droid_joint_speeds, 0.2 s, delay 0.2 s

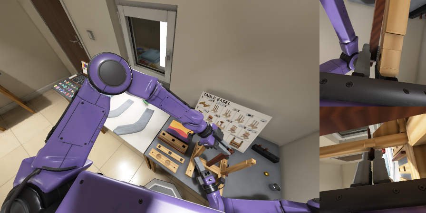R joints 48 57 49 113 117 -90 73, 335 -154 105, 86 51 0, 0 0 -100, 10. L joints 124 -7 49 100 65 -30 -121, 342 -226 312, -24 -83 -51, 96 -29 1, 15. Torso joints 816. Base. Camera 124 19 788, 63 15 -76, 23 -97 0

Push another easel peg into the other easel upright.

[0.02, -0.01, 0.01, -0.04, 0.00, 0.03, 0.03, 1.00, 0.00, -0.01, -0.01, -0.02, 0.00, -0.02, 0.01, 1.00, 0.000, 0.000, 0.000, 0.00]
